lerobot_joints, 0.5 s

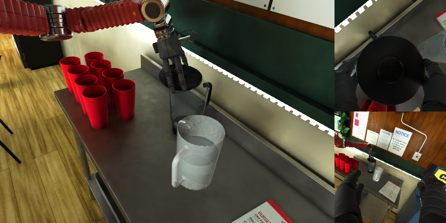R joints 34 21 3 116 101 -83 39, 454 -108 518, 13 99 -7, 92 -10 37, 126, tips 18 -74 147, 18 74 147, -18 74 147, -18 -74 147. L joints -36 60 54 97 -117 85 -84, 308 731 240, 30 18 -94, 43 -90 -4, 126, tips 19 78 144, 18 -77 144, -18 -76 144, -18 77 143. Torso joints 617. Camera 630 83 638, -39 69 -60, 86 51 3
{"right_j1.pos": 34.4, "right_j2.pos": 20.5, "right_j3.pos": 2.8, "right_j4.pos": 115.9, "right_j5.pos": 101.1, "right_j6.pos": -83.2, "right_j7.pos": 38.7, "right_grip.pos": 100, "right_thumb_x.pos": 18.4, "right_thumb_y.pos": -73.8, "right_thumb_z.pos": 146.7, "right_index_x.pos": 18.4, "right_index_y.pos": 73.6, "right_index_z.pos": 146.7, "right_middle_x.pos": -18.4, "right_middle_y.pos": 73.6, "right_middle_z.pos": 146.7, "right_ring_x.pos": -18.4, "right_ring_y.pos": -73.6, "right_ring_z.pos": 146.7, "left_j1.pos": -36.3, "left_j2.pos": 60.0, "left_j3.pos": 54.0, "left_j4.pos": 96.5, "left_j5.pos": -117.4, "left_j6.pos": 84.8, "left_j7.pos": -83.7, "left_grip.pos": 100, "left_thumb_x.pos": 18.8, "left_thumb_y.pos": 77.9, "left_thumb_z.pos": 143.6, "left_index_x.pos": 18.4, "left_index_y.pos": -77.1, "left_index_z.pos": 143.6, "left_middle_x.pos": -18.4, "left_middle_y.pos": -75.8, "left_middle_z.pos": 144.1, "left_ring_x.pos": -18.4, "left_ring_y.pos": 76.7, "left_ring_z.pos": 143.5, "t1.pos": 617.1}

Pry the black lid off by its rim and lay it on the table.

{"right_j1.pos": 34.4, "right_j2.pos": 20.5, "right_j3.pos": 2.8, "right_j4.pos": 115.9, "right_j5.pos": 101.1, "right_j6.pos": -83.2, "right_j7.pos": 38.8, "right_grip.pos": 100, "right_thumb_x.pos": 18.4, "right_thumb_y.pos": -73.8, "right_thumb_z.pos": 146.7, "right_index_x.pos": 18.4, "right_index_y.pos": 73.6, "right_index_z.pos": 146.7, "right_middle_x.pos": -18.4, "right_middle_y.pos": 73.6, "right_middle_z.pos": 146.7, "right_ring_x.pos": -18.4, "right_ring_y.pos": -73.6, "right_ring_z.pos": 146.7, "left_j1.pos": -39.5, "left_j2.pos": 50.1, "left_j3.pos": 51.9, "left_j4.pos": 120.6, "left_j5.pos": -124.5, "left_j6.pos": 89.5, "left_j7.pos": -63.1, "left_grip.pos": 99, "left_thumb_x.pos": 18.4, "left_thumb_y.pos": 58.8, "left_thumb_z.pos": 148.8, "left_index_x.pos": 18.4, "left_index_y.pos": -45.7, "left_index_z.pos": 151.0, "left_middle_x.pos": -18.4, "left_middle_y.pos": -46.2, "left_middle_z.pos": 151.3, "left_ring_x.pos": -18.4, "left_ring_y.pos": 46.2, "left_ring_z.pos": 150.7, "t1.pos": 617.1}
